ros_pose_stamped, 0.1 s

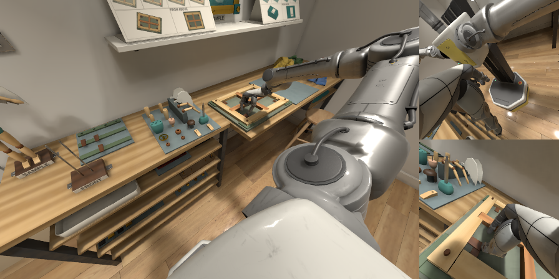R 522 -630 43, 3 18 -98, 99 9 5, 13, tips 15 30 135, 16 71 136, 7 46 79, -11 43 71. L 306 361 219, 0 0 -100, 71 71 0, 104, tips 9 10 133, 25 -112 135, 6 -113 135, -11 -113 131. Base. Head -38 46. Camera 116 -51 503, 55 -43 -72, -62 -78 0
right_pose: {position: {x: 0.5222, y: -0.6305, z: 0.0426}, orientation: {x: -0.669, y: -0.738, z: -0.077, w: 0.048}}
right_gripper: {position: 0.0130}
right_thumb: {thumb_x: 0.0151, thumb_y: 0.0296, thumb_z: 0.1346}
right_index: {index_x: 0.0161, index_y: 0.0710, index_z: 0.1357}
right_middle: {middle_x: 0.0071, middle_y: 0.0465, middle_z: 0.0795}
right_ring: {ring_x: -0.0107, ring_y: 0.0434, ring_z: 0.0708}
left_pose: {position: {x: 0.3057, y: 0.3606, z: 0.2185}, orientation: {x: 0.384, y: 0.923, z: 0.001, w: 0.001}}
left_gripper: {position: 0.1037}
left_thumb: {thumb_x: 0.0088, thumb_y: 0.0100, thumb_z: 0.1331}
left_index: {index_x: 0.0249, index_y: -0.1124, index_z: 0.1349}
left_middle: {middle_x: 0.0065, middle_y: -0.1126, middle_z: 0.1353}
left_ring: {ring_x: -0.0113, ring_y: -0.1132, ring_z: 0.1313}
base: {forward: 0.0000, left: 0.0000, turn_left: 0.000}
head: {pan: -0.669, tilt: 0.800}

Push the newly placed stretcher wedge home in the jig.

right_pose: {position: {x: 0.5222, y: -0.6285, z: 0.0427}, orientation: {x: -0.669, y: -0.738, z: -0.077, w: 0.049}}
right_thumb: {thumb_x: 0.0147, thumb_y: 0.0293, thumb_z: 0.1346}
right_index: {index_x: 0.0159, index_y: 0.0708, index_z: 0.1356}
right_middle: {middle_x: 0.0063, middle_y: 0.0467, middle_z: 0.0794}
right_ring: {ring_x: -0.0108, ring_y: 0.0438, ring_z: 0.0702}
base: {forward: 0.0001, left: 0.0001, turn_left: 0.000}
